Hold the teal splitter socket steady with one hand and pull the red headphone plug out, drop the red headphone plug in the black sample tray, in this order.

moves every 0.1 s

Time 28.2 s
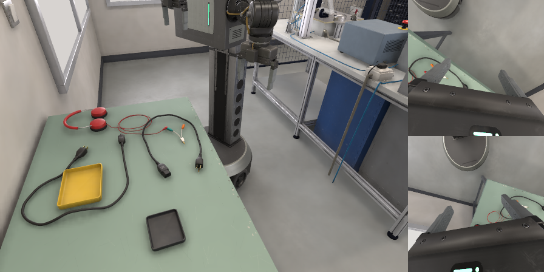C537 R471573546500600500571500430110e427485590 L543598454500600500571500430110e593504484

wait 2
L501500500
L502500500500500502500
L503501500500499503500
L505502500501499504500
L506503500501499504500
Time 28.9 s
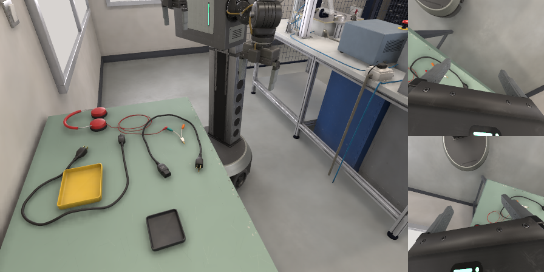C537 R471573546500600500571500430110e427485590 L545598454496600500572503430110e596506485

L506504500501498506500e517510505
L505505501501498507500
L504506502501499508500
L503508503502500509500
L501510503502500510500
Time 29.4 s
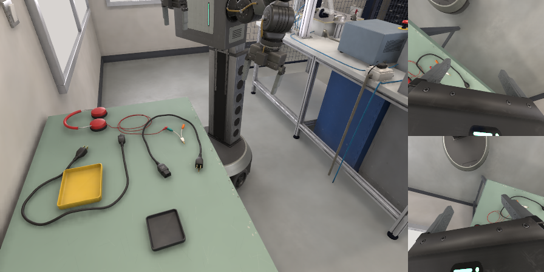C537 R471573546500600500571500430110e427485590 L547601454484599503572514432110e607514488

L497512503503501511500
L493514505503502512500
L488515506503503513500e519537500
L482515507502504513500e518542498
L476515508502505514500e512544495
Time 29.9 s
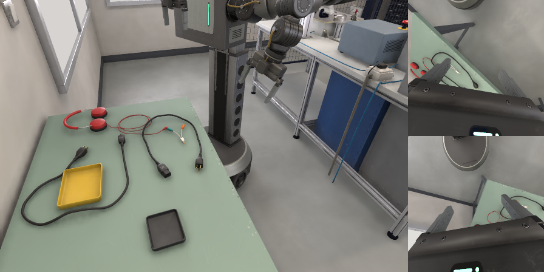C537 R471574546500600500571500430110e427485590 L543608457464593508564531430110e617531488

L471514509502507514500e507542493
L464513511502509515500e500542490
L458511512502511515500e494543486
L453509514501513514500e487541482
L450506516500514513500
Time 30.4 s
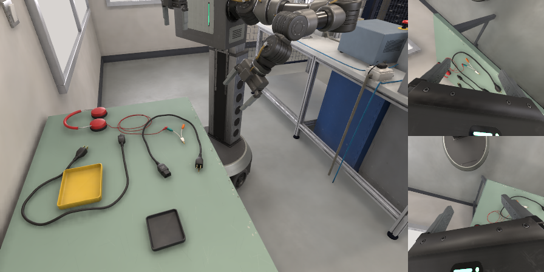C537 R471573546500600500571500430110e427485590 L524614462444581519542547423110e616552482

L448504519500516512500e476534478
L446501523499517512500e470528476
L446499526497519510500e464521475
L449499529496520508500e460515475
L451497530495521506500e456508476
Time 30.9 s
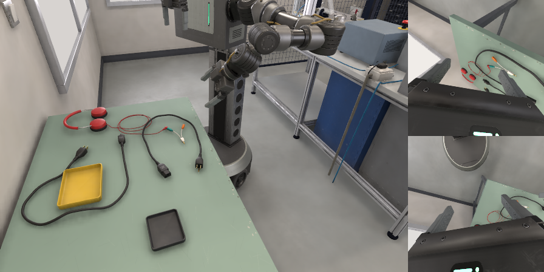C537 R471574546500600500571500430110e427485590 L498615474439571535508549413110e600565470

L455495530494521505500e454500477
L459495530492521504500e452492477
L465494528490521503500e454485481
L470493526489521501500e453479485
L475493523488520500500e454475488
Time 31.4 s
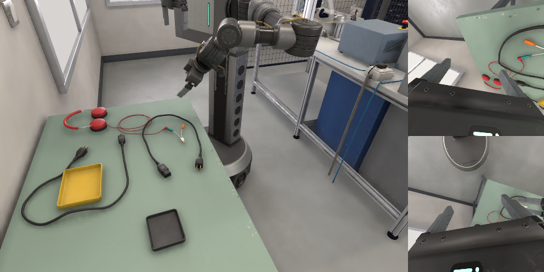C537 R471573546500600500571500430110e427485591 L479612488450574545473536411110e576561460

L479494519488519499500e457469490
L484495514487517499500e462467495
L488495510487515498500e465467498
L491494507486514498500e468465501
L494495503487513497500e472464503
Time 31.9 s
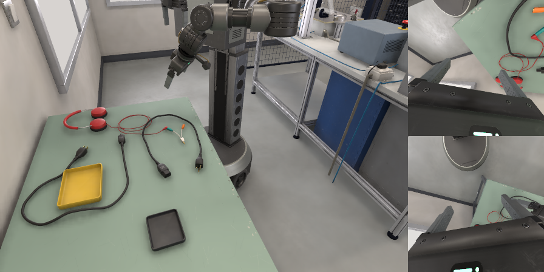C537 R471573546500600500571500430110e427485590 L471610494465585540448518417110e557545458

L496495500487511497500e476465505
L498495497488509497500e479467507
L499495496489508497500e483471507
L500495495490507497500e484474508
L500495495492506497500e488477507
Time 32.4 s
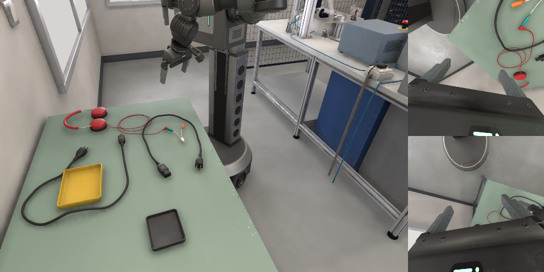C537 R471574546500600500571500430110e427485590 L470607493474593527435505424110e547529461

L501495495493504498500e490481507
L501496495494503498500e493485506
L501497497496502499500e496490504
L501499498498501499500
hold
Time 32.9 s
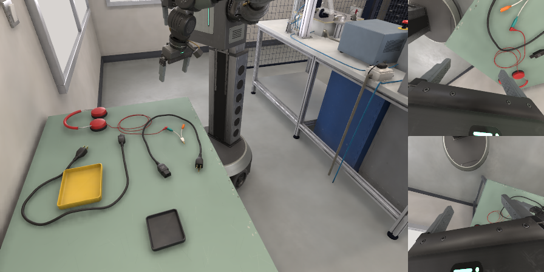C537 R471573546500600500571500430110e427485590 L470606491478595520432500427110e544523463

hold
hold
B500500502
B500500508
B500500516
B500500525
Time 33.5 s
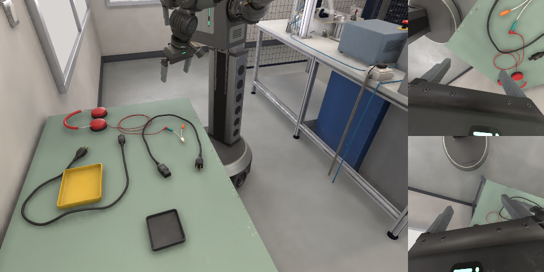C537 R472574545500600500573500431110e427485588 L473606490478596520433500425110e547523464

B500500532
B500500540
L501499500 B500500547
L501499500 B500500554
R501500500 B500500559
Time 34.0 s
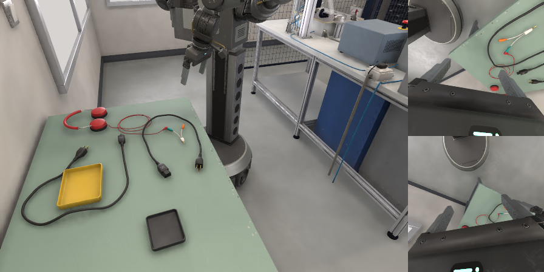C537 R483574539500600500582500443110e432485575 L492606484475596516446500416110e570523470

L501500500 B500500564
B500500571
B500500574
B500500578
R501499501 B500500580
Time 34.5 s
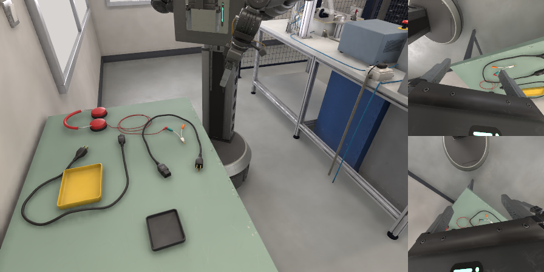C537 R503574532500600500594500466110e444485554 L526606482472596509469500405110e604523489

B500500584
L501500501 B500500585
B500500585
B500500585
B500500584
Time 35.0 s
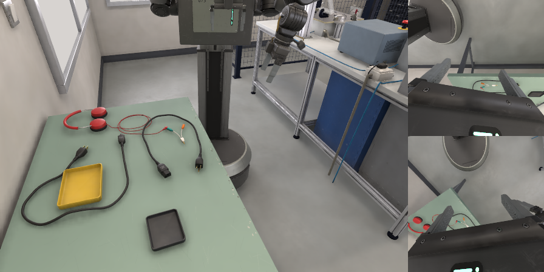C537 R528573531500600500600500497110e465485534 L565606491470595500500500400110e638523522

B500500582
B500500579
B500500577
B500500571
B500500567
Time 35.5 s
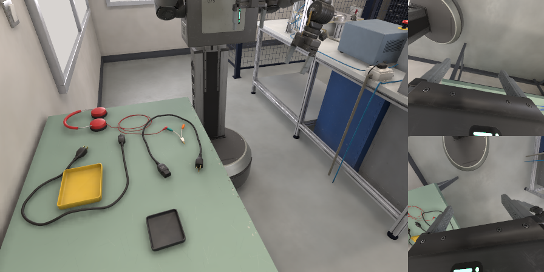C537 R550573538500600500597500526110e489485522 L597606510471595492529500404110e658523560

B500500562
B500500555
L499500499 B500500548
R499500499 B500500542
B500500534
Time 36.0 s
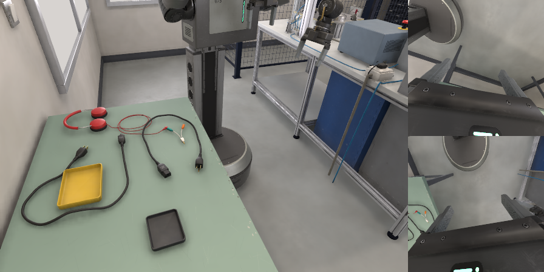C537 R563573545500600500590500543110e507485518 L614606526474595486546500411110e665523589

L499499499 B500500527
B500500519
B500500511
R499500499 L499500499 B501500504
B508500501
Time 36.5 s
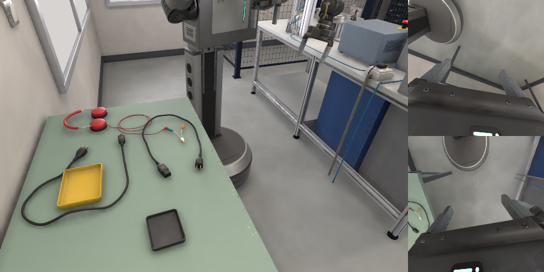C537 R567573548500600500586500550110e513485517 L620606534475595484553500415110e666523598

R499500499 B518500502
B529500504
B539500505
B548500507
B555501508
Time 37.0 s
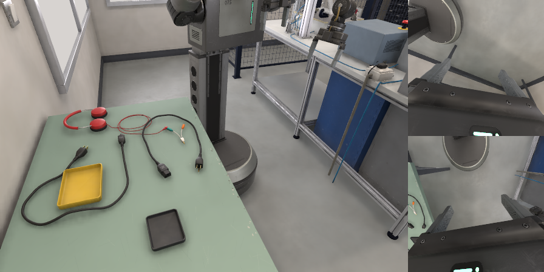C537 R577573535500600500586500552110e523485503 L630605520475596484554500416110e675523585

B561501509
B565501509
B568501509
B569501510
B567500508
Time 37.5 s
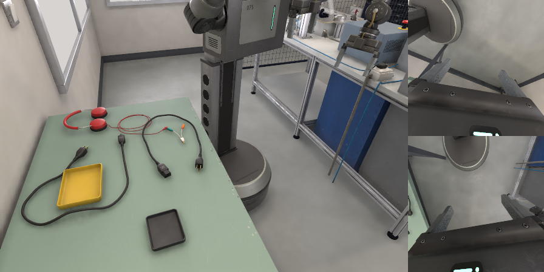C537 R597573507500600500584500555110e544485473 L651606495476596483557500418110e693523562

B565500508
B559501510
B553501510
B545500505
B536500503
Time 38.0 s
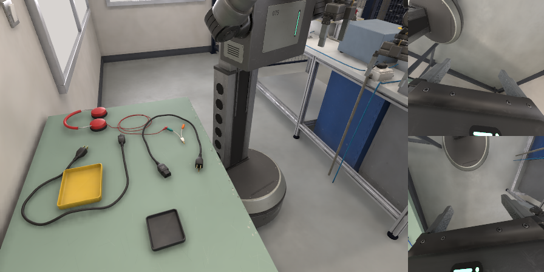C537 R616574483500600500582500557110e564485448 L670606473476595483560500420110e710523541

B525500504
B515500503
B506500500
B501500495
B501500488
